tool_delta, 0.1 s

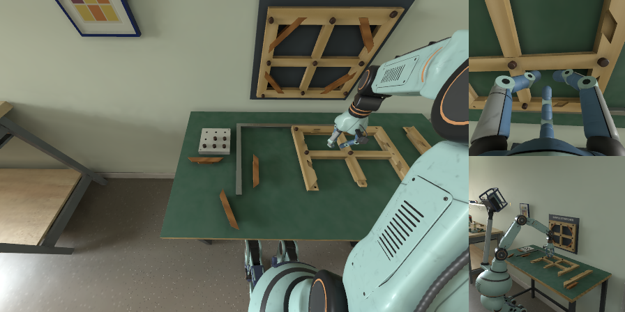R 406 487 387, 7 100 -4, -82 8 56, 24, tips 0 -20 147, 17 10 146, -17 10 146. Base. Camera 560, 0 83 55, 100 0 0

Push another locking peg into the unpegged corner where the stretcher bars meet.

R533554495498502516501t500500500i500500500m500501500 B500500500
